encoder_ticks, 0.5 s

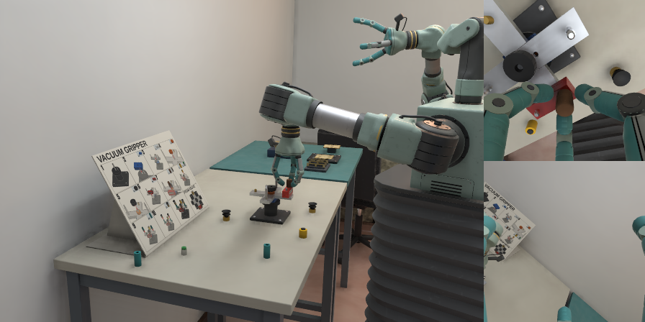R joints 90 59 -19 130 -124 90 -84, 424 -219 561, 82 57 -7, 58 -81 12, 142, tips 0 -82 147, 71 41 147, -71 41 147. L joints 103 15 -105 87 -105 95 -34, 520 32 123, -1 0 -100, 27 -96 0, 26, tips 0 21 147, 18 -11 146, -18 -10 146. Torso joints 358. Base. Camera -241 1242 538, 60 -76 -24, -78 -62 1
3067,2714,1832,3523,638,3077,1088,142,0,-82,147,71,41,147,-71,41,147,3219,2214,856,3038,850,3131,1665,26,0,21,147,18,-11,146,-18,-10,146,358,0,0,2048

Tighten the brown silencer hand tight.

3067,2714,1832,3523,638,3077,1088,142,0,-82,147,71,41,147,-71,41,147,3220,2214,856,3041,849,3131,1667,16,0,15,147,14,-9,146,-14,-8,146,358,0,0,2048
